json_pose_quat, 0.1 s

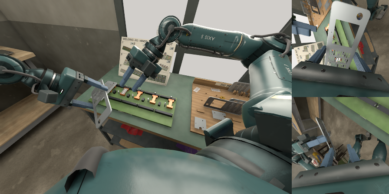R 378 -96 255, 0 67 -75, -9 -74 -66, 42. L 411 22 216, 0 -68 -73, -3 73 -68, 85. Base. Head -25 46. Camera 103 -34 480, 63 -30 -72, -43 -90 0
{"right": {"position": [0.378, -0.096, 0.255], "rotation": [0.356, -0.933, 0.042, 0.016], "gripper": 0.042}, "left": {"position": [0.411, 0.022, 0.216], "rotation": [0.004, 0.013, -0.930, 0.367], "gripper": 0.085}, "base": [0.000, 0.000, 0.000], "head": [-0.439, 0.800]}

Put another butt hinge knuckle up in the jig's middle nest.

{"right": {"position": [0.383, -0.151, 0.232], "rotation": [0.315, -0.942, 0.107, 0.036]}, "left": {"position": [0.396, 0.067, 0.214], "rotation": [0.011, 0.030, -0.948, 0.315], "gripper": 0.074}}
